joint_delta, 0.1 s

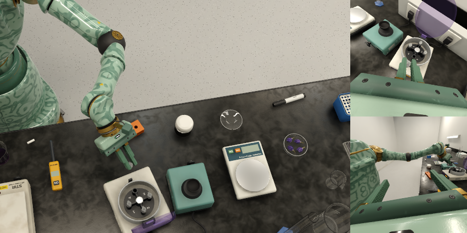R joints 51 21 -14 112 -96 97 -75, 434 -51 292, -23 97 -7, 96 24 15, 110. L joints 75 49 -45 83 60 -94 -103, 704 448 169, 65 34 -68, 47 -88 0, 12. Torso joints 231. Camera 1204 323 1520, -41 19 -89, 23 97 10

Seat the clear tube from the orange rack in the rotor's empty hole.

L504493498486494508492497
